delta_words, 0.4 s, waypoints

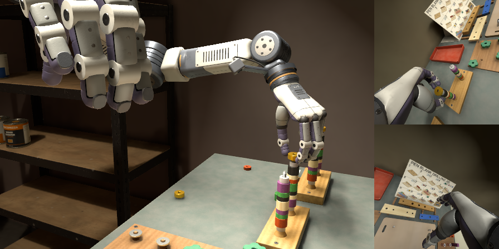R -74 32 258, 0 100 0, 69 0 -72, 96, tips 15 -12 123, 21 106 124, 4 106 125, -13 107 122, -28 104 102. L 212 234 665, 0 100 1, -46 -1 89, 30, tips 15 -24 124, 23 -70 125, 6 -69 125, -10 -41 63, -22 -40 57. Camera 387, 0 25 97, 100 0 0

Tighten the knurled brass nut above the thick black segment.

R near 1 L down 1 near 2 ccw 52 close 1t500500500i500500500m500500500r500500503l501500502
